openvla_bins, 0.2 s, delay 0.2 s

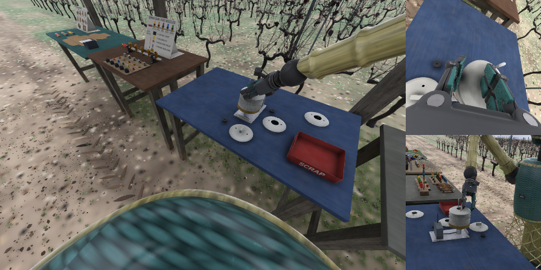R 228 -220 677, -36 -4 93, 71 -65 25, 43. Base. Camera 557, 0 -65 -76

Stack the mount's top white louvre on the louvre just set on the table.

128 123 122 128 128 128 84 128 128 128
